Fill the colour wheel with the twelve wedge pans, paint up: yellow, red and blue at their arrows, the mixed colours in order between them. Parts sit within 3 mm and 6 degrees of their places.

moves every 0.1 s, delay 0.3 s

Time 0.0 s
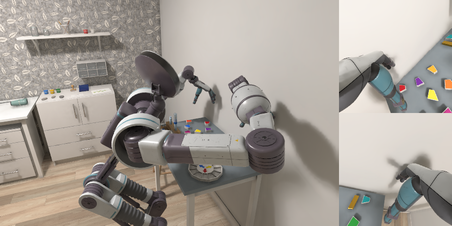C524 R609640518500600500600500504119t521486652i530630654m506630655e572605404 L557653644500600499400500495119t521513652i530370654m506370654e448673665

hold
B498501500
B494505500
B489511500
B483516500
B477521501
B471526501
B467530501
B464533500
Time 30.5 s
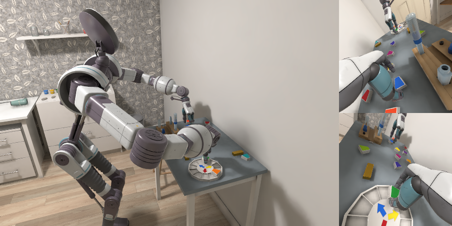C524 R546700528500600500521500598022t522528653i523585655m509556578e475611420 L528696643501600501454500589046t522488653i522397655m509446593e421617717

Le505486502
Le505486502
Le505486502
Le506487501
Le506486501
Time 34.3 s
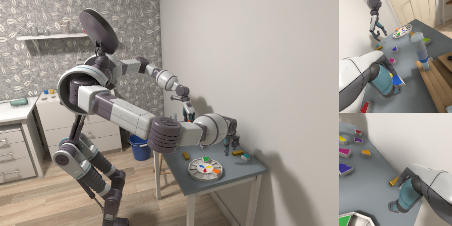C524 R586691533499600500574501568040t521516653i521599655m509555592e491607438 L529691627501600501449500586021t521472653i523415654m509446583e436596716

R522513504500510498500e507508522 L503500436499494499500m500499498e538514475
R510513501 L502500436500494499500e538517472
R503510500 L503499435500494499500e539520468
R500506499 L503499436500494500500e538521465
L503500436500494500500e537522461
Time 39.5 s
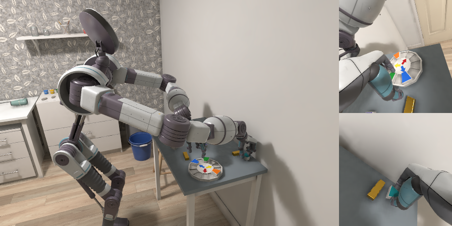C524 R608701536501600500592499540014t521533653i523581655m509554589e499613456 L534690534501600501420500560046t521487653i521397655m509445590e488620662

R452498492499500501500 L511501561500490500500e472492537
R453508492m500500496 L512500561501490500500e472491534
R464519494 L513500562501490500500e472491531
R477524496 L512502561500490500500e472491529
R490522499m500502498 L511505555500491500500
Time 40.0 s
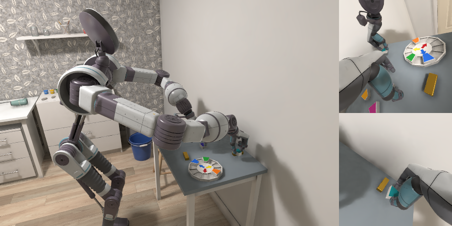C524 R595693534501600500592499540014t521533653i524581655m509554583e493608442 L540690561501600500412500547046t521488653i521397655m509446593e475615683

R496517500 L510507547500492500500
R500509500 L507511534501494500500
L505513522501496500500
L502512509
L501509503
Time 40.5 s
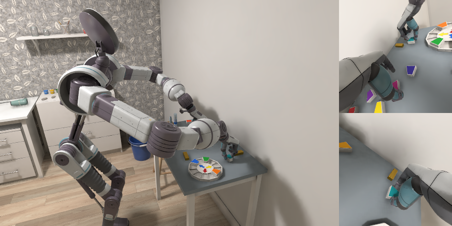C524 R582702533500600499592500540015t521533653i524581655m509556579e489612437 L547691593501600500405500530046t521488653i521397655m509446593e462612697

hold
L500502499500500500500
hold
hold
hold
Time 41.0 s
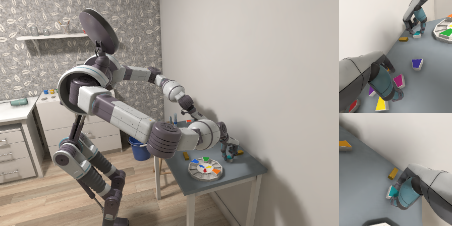C524 R582703532500600499592500540015t521533653i524581655m509556578e489613437 L549696599500600501404500527046t521488653i521397655m509446593e459614699

R500501500t501509498i501491498 L501506499t500496500i500503500
Rt501500500i500499500 L502512499t500492500i500507500e503503497
Rt500499500i500501500 L502514499500501500500t500489500i500510500
L502510499t500489500i501511500
R500498500t500499500i500501500 Lt500490500i501511500
R500494500i500501500 L499502500t500491500i501510500
R500486500t500495500i500505500m500500501e501490497 Lt500493500i500505500
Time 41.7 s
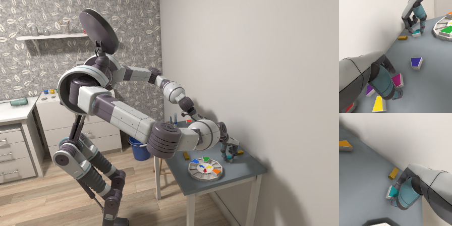C524 R582703532500600499592500540018t521531653i523582655m509556578e489613437 L549700599500600501404500527037t521481653i521403655m509446593e460615698

R499479499t500492500i499509500m500499506e500486495 Lt500502500i500501500
R496469495t500489500i498512500m500500507e497482489 Lt501496499i501507499m500500499
R491462488t500489500i498512500m500500507e492480481 L500500500t501490497i502514497m500500496
R481464477t500489500i499512500m500500507e484480470 L499495500t501483496i502517496
R471473467m500499506e475484462 L499488499m500500496
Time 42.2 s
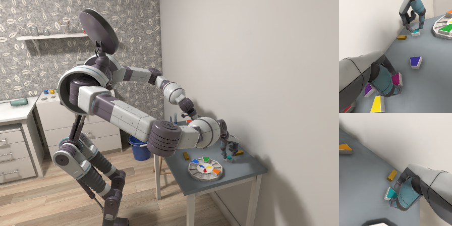C524 R581698533500600500592500540024t521527653i523587655m509556580e489610436 L549701598500600501404500528023t521472654i522412655m509446593e460616697

R464486457m500499505e466488456 L499480493500503500500t502482497i503517496m500500496
R460495452m500499503e460491454 L499477486500508500500m500500496
R458501449e455494454 L497479473500516500500m500500496
R458502449m500500501e453493457 L494485461500523500500m500500496
R458502449e450491459 L493490449500529500500
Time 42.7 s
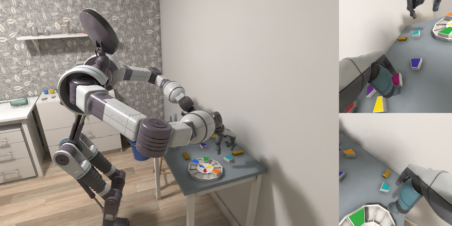C524 R570683520501600499592499540045t521513653i521603655m509555591e478601421 L549697598500600501404500529021t521472653i523415655m509446588e460614698

R458502449e448490462 L493496443500533501500i502518496m500500496
R458501449e446490465 L492500439499535501500
R458500450e444489468 L492500439499535500500
R457501450e442488471 L492500440499535500500t502483496m500499498
R458501451e442486475 L492499440499535500500
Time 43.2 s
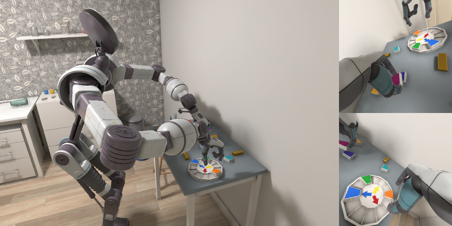C524 R548683495501600499592499540046t521512653i522603655m509555593e453597400 L545691577501600501425500566021t521471653i523415655m509446582e470607690

R462501455 L492499439499535501500
R468501461 L492500439499535501500
R477503472 L492501439499535501500
R486503483 L493501439500535500500
R494502492 L493500439500535500500
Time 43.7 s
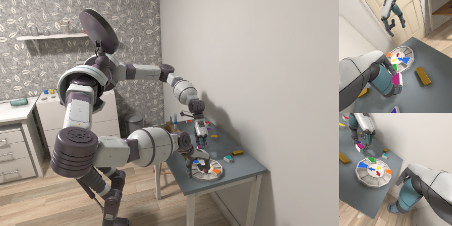C524 R528683473501600499592499540046t521512653i522603655m509555593e423591386 L541691549501600500471500596021t522471653i523415655m509445579e488604669

L493500440500535500500e521514427
L493501445500532500500e517509429
L494501452500527499500e512506435
L495504467500519500500e506505452
L497504480500512500500
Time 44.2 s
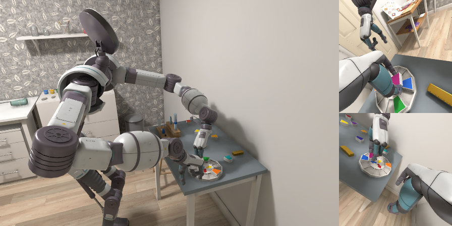C524 R518684463500600500592500540046t521512653i522603655m509555593e412589384 L535691515500600500538500592021t522471653i523415655m509445579e499615635

L499505492
R500500501 L500503497500501499500
L501502501500500499500
L500500500
hold
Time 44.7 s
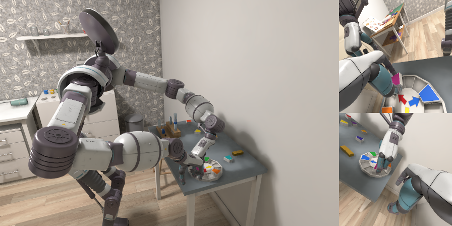C524 R518684463500600500592500540046t521512653i522603655m509555593e412589384 L532692499500600500565500576021t522471653i523415655m509445579e502618613

hold
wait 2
L500501499
L500503498500499500500
L500505498
L500506500
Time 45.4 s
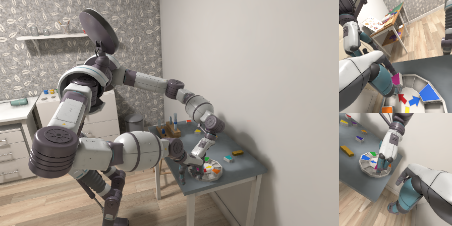C524 R518684463500600500592500540046t521512653i522603655m509555593e412589384 L532693499501600500565500576021t522471653i523415655m509445579e502618613

L500506500
L500506500
L499506500
L499506500
L500506500
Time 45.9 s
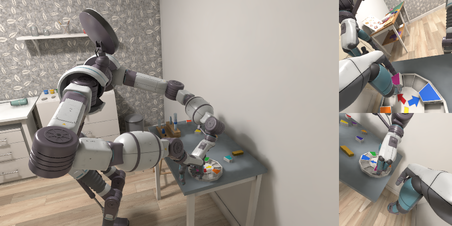C524 R518684463500600500592500540046t521512653i522603655m509555593e412589384 L532696498501600500564500577021t522471653i523415655m509445579e501619612

L501505500
L501504500
L500502500
hold
hold
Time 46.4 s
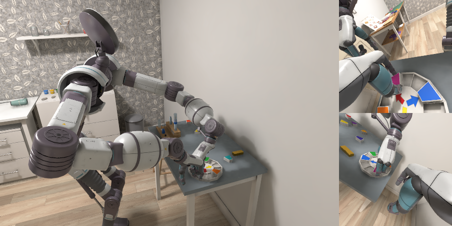C524 R518684463500600500592500540046t521512653i522603655m509555593e412589384 L532698499500600500564500577021t522471653i523415655m509445579e501621612

hold
Lt501490498i501510498
L500501500t500499500i500501500
Lt500501500i500499500
L500500500
L500497500t500501500i500499500
L500495500
L500493500t500504500i499496500
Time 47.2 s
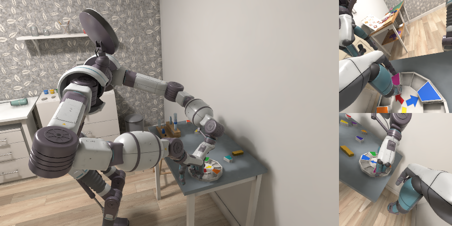C524 R518684463500600500592500540046t521512653i522603655m509555593e412589384 L532699499501600500564500577023t521473653i523413655m509445579e501622612

L501490500t500508500i499491499m500501506e502492502
L505486503500497500500t500510500i499489499m500502509e503489506
L511483508500493500500t500511500i499489500m500501511e502488512
L521486517500486500500t500508500i500491500m500500508e501490521
L532488525500479500500i500495500m500499505e499491528
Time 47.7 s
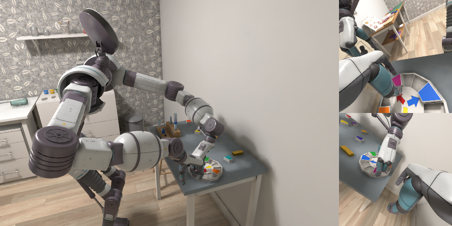C524 R518684463500600500592500540046t521512653i522603655m509555593e412589384 L532696499501600500564500577029t521477653i522409655m509445579e501620612

L541495531500472501500t500502500e497493533
L546498534500469500500m499499502e496493534
L548501536500468500500e495492533
L549500536500467499500m500500501e496490529
L549500537500467499500e496488526
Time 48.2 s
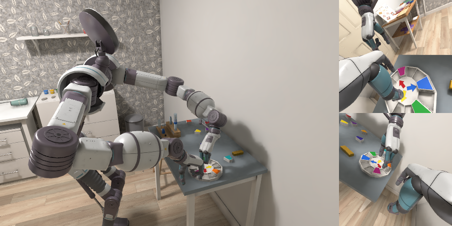C524 R518684463500600500592500540046t521512653i522603655m509555593e412589384 L545690507500600500540500592046t521488653i521397655m509446592e502615623

L547502536500468499500e497487521
L544504533500470499500e498488515
L538507528500474499500e499491509
L527512520500482499500e500497504
L517514512500489499500
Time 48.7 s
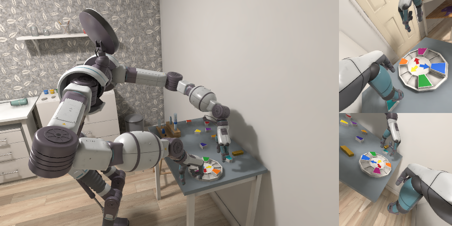C524 R518684463500600500592500540046t521512653i522603655m509555593e412589384 L570690525500600501483499599047t521488653i521397655m509446593e500610636

L507513505500495499500
L502509501
L500506500
hold
hold
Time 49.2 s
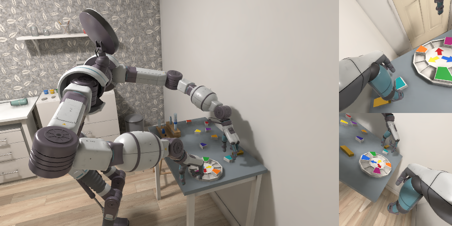C524 R518684463500600500592500540046t521512653i522603655m509555593e412589384 L583695534500600500455500589047t521488653i521397655m509446593e500609638

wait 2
L499506500t500497500i500504500
L499511500500502500500t500493500i500507500
L499513499t500490500i500510500
L500509499t500489500i501511500
L500506500t500490500i501511500
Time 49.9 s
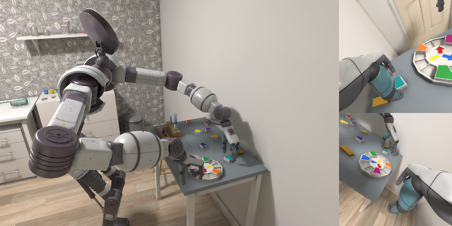C524 R518684463500600500592500540046t521512653i522603655m509555593e412589384 L583696534501600500455500589047t521488653i521397655m509446593e500610638

Lt500490500i501510500
Lt500491500i500505500
Lt500501500i500501500
Lt501496499i501506499m500500499
L500499500t501490497i502514497m500501496
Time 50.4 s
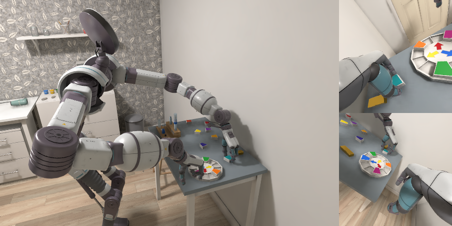C524 R518684463500600500592500540046t521512653i522603655m509555593e412589384 L583701534501600500457500590024t521474654i522413655m509446593e500613637

L500495500t502483496i503518496
L499489500i502516496m500500496
L493482499500501500500t501482496i502518496m500500496e501484508
L484477498m500500496
L468478495500502500500m500500496
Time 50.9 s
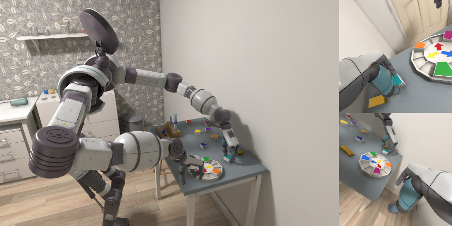C524 R518684463500600500592500540046t521512653i522603655m509555593e412589384 L583700534501600500457500590021t521472653i523415655m509447589e500613637

L452485493500504501500m500500496
L439492491500505501500e494483525
L433496490500505501500t502482496m500500496e494483523
L435500489500505501500e494488518
L443502490500504501500e495495513
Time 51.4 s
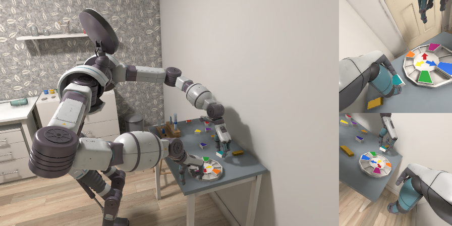C524 R518684463500600500592500540046t521512653i522603655m509555593e412589384 L571691533501600500460500592021t521472653i523415655m509446584e499604645

L460503493500503501500m500499498
L474505496500502501500
L488505498
L496504499
hold
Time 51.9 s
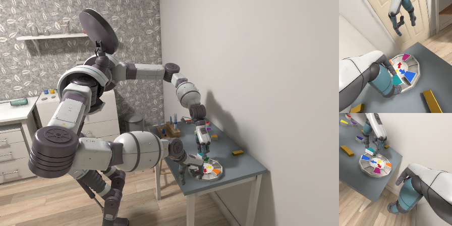C524 R518684463500600500592500540046t521512653i522603655m509555593e412589384 L540691529501600500467500594021t521472653i523415655m509446579e496599654

hold
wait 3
L501501500
L501502499500499500500
L500504499500498500500
L500505499
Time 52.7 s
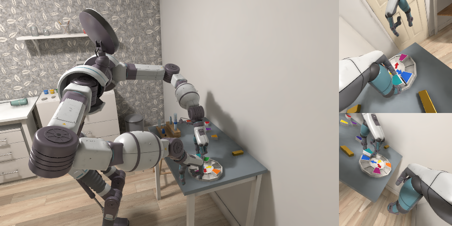C524 R518684463500600500592500540046t521512653i522603655m509555593e412589384 L538693528500600500467500594021t521472653i522415655m509445579e496600654

L500506500
L500506500
L500506500
L500506500
L500506500
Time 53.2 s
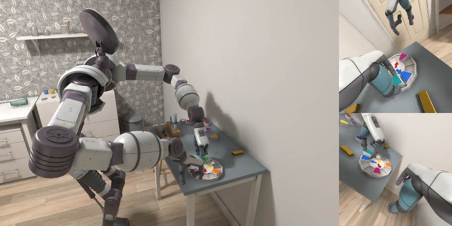C524 R518684463500600500592500540046t521512653i522603655m509555593e412589384 L539694528500600500465500594021t521472653i522415655m509445579e496602654

L499506500
L499505500
hold
L500501500
hold
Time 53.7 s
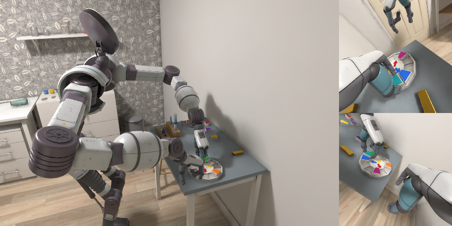C524 R518684463500600500592500540046t521512653i522603655m509555593e412589384 L539698528500600500466500594021t521472653i522415655m509445579e496604653

hold
R499500504500496500500 Lt501490499i501510498e501496499
R498501509500492500500 L500501500t500499500i500501500
R497501517500484500500 Lt500501500i500499500
R495502524500477500500 L500501500
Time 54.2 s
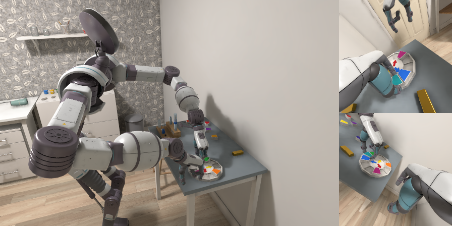C524 R518684463500600500592500540046t521512653i522603655m509555593e412589384 L539699528501600500466500594021t521472653i522415655m509445579e496604653

R493501531500470500500 L500498500t500501500i500499500
R492501535500466501500 L501495500i500499500
R492501538501465501500 L501488500t500504500i499496500
R493502538501464500500e536506512 L500481501t501508499i499491499m500501506
R492502538500464500500e540506515 L499473507t500510500i499489500m500500507
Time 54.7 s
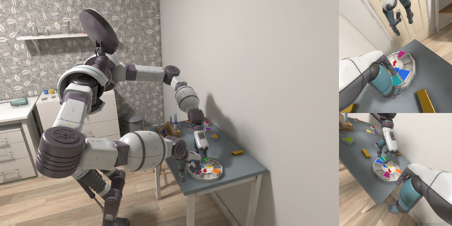C524 R517685472501600499575500567046t521512653i522603655m509555593e418590385 L539699528501600500466500594025t521474653i522413655m509445579e496604653

R492502538500464501500 L499467516t501511500i500488500m500500507
R491502538500464501500 L499468531t500508500i500491500m500500508e488477529
R492503538500464501500 L497477544t500504500m500500507e481481538
R492503538500464501500 L496488557e473487546
R493503539500464501500 L495495564e467494549
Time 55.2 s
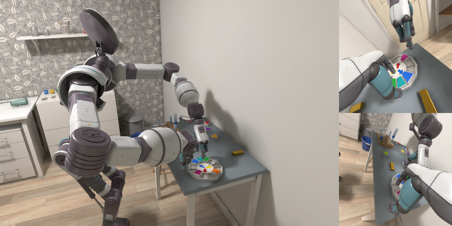C524 R513686492501600500521500598046t521512653i522603655m509555593e436594391 L539688531501600500465500594040t521484653i521402655m509446585e495597658

R493503538499465500500 L495500568500501501500e463497549
R492504538499465500500 L495501568e461499547
R492503537499464500500 L496501568m500500501e460499543
R492504538499464501500 L495501567e459500540
R493502538499465501500 L496500567e458500537
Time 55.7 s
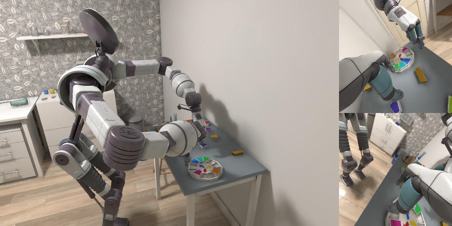C524 R510687511501600501459500591046t521512653i522603655m509555593e460599405 L537681559501600500466500594047t521488653i521396655m509446592e482591681

R492504538499465500500 L495501567e458500534
R493503538500465500500 L496500568500501500500e458501530
R492503538499464500500 L496499568e460501526
R492503538499464500500 L496500567e461502523
R491503538499465500500 L495501566e463502520
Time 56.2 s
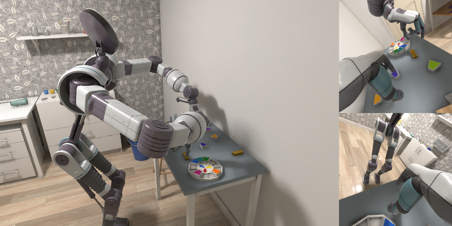C524 R507689531500600501413500549046t521512653i522603655m509555593e484604427 L536682594501600500466500594047t521488653i521396655m509446593e461591702

R493502538499465500500 L496501561e468501516
R492502538499465499500 L497501552e474500512
R492503538499465499500 L498502537
R492502537500465499500 L499501523
R493505534500468500500e511499555 L500501510
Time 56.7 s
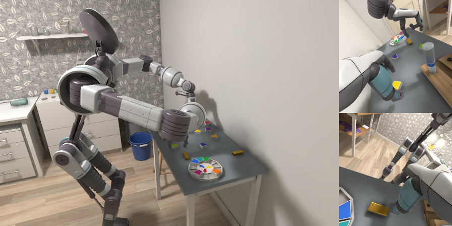C524 R503690550500600501401500487046t521512653i522603655m509555593e501606457 L535681628501600499467501594047t521488653i521396655m509446593e441592714

R494508529500473500500e508498548 L500501502
R495512521500481499500
R497514513500488499500
R499512505500494499500
R499509502
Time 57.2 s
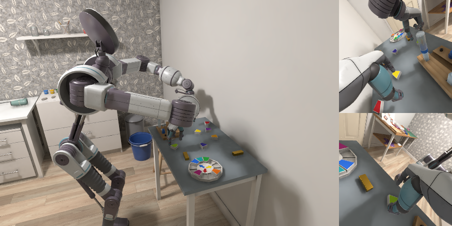C524 R500693568499600501425500434046t521512653i522603655m509555593e509606486 L535682640501600500467501594047t521488653i521396655m509446593e436593717

R500505500
hold
hold
hold
hold
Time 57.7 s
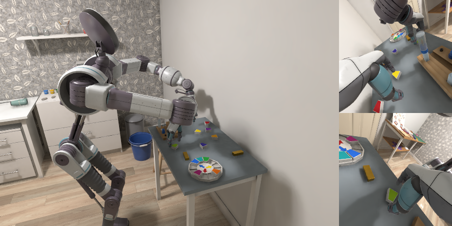C524 R499698572500600501433500426046t521512653i522603655m509555593e509608492 L534682639501600500467500594047t521488653i521396655m509446593e436593717

R500506500t500504500i500498499 L502500501500497500500
R500512501500501500500t500508500i500494499 L504501502500492500500
R500514501t500511500i500491500 L507502504500484500500
R501510501t500512500i500490500 L510502506500477500500e494491503
R500506500t500510500i501489500 L511501508500472500500
R499502500t500509500i501489500 L512501508501470500500
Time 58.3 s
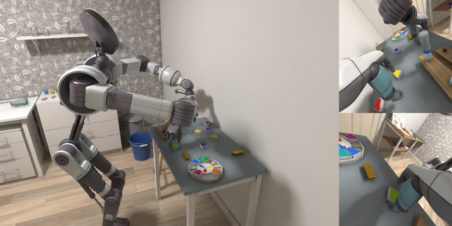C524 R499701572500600501432501427040t521517653i522600654m509555593e509610492 L536682640500600500460500592047t521488653i521396655m509446593e436593717

Rt500499500i500499500 L512503507501470500500e494504502
Rt501504499i501495499m500500498 L513503507501471499500e492514502
Rt501511497i501489497m500499496 L512504507500470499500e492522501
Rt501518496i502482496 L514504508501468499500e496524499
R500499500t501516497m500500496 L515504509501466499500e501524497
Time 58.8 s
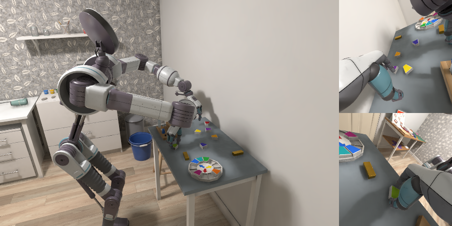C524 R499703572500600501432501427024t521527653i522588655m509555593e508611493 L542683643499600501421499562047t521488653i521396655m509446593e433590718

R500494500m500500496 L516504509501465499500
R501489499m500500496 L516504509501464499500
R503482498500503500500i502485497m500500496e502488495 L516504509501463499500
R505478495500508501500m500500496e502486490 L516505509502463499500
R511478491500516501500 L516505509502463500500
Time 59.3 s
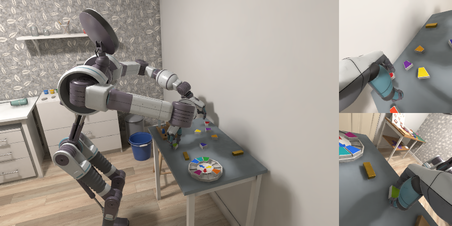C524 R499702572500600501432501427020t521529653i522586654m509554586e508611493 L549685647499600500400499508047t521488653i521396655m509446593e433601717

R515484487500524501500m500500496 L516505508502463500500
R520492484500531500500 L516505508502463500500e534513479
R522498482500534500500 L516505508502464500500e535512477
R523500481500535500500m500502498 L517504509502464501500e536512474
R523500481501536500500 L516504509501464501500e535513472
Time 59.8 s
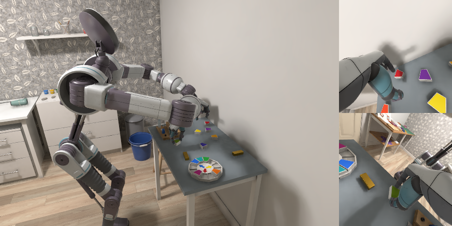C524 R503693569500600500418500443020t521529653i522586654m509554582e508606485 L556687652500600499413500451047t521488653i521396655m509446593e444608710

R523500481501536500500 L514506507501466501500e534509473
R522501480501536501500e487503458 L512510507502471501500e530507475
R522501480501536500500e486502459 L509513505502479501500e522508480
R523499481501536500500e484500459 L506513503501487501500e513508485
R522500481501536500500e482501460 L501514501e506507491
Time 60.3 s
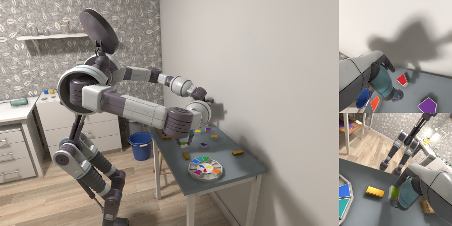C524 R515692559501600500400501502021t521529653i522586654m509556578e503608465 L565690655500600499458499409047t521488653i521396655m509446593e460614698

R522499481501536500500e481499460 L500509501501498500500
R522499481501536499500e481498462 L499505501
R522500481500536499500e480498463
R522500482501536499500e480497466
R521501482501536500500e480495467
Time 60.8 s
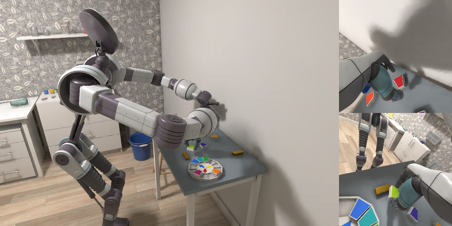C524 R527692548500600500425500566021t521529653i522586654m509556578e495608446 L567696657499600500478500402047t521488653i521396655m509446593e467617691

R522501481501536500500e480493469
R522500481501536499500e481491472
R522499482500536499500e483488475
R522500482500536499500e485486478 L500501500
R522500483500535499500
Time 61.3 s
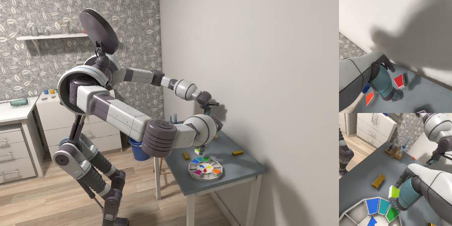C524 R538693538499600500480500598021t521529653i522586654m509556578e485606429 L567696657499600501478500402047t521488653i521396655m509446593e467618691

R521500483500534499500
R519501485500532499500
R517502487500529498500
R513503491500521498500
R509504494500513498500e498500498
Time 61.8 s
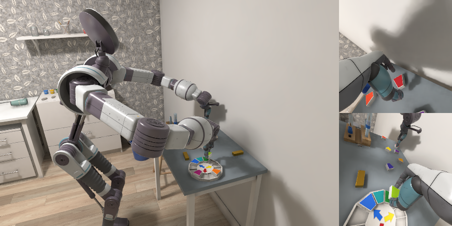C524 R549692528499600500542501591021t521529653i522586654m509556578e478600420 L567696657499600501478500402047t521488653i521396655m509446593e467617691

R504505497500506499500
R501504499
hold
hold
hold
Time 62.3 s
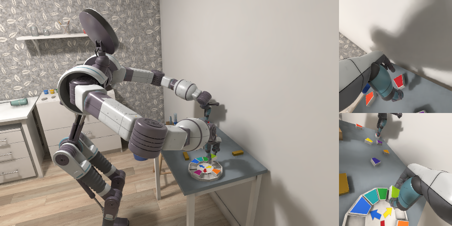C524 R554694524500600500565500576021t521529653i522586654m509556578e476599417 L567696657499600501478500402047t521488653i521396655m509446593e467617691

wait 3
R500502500500501500500
R499504500
R499505500
R500506500
R500506500
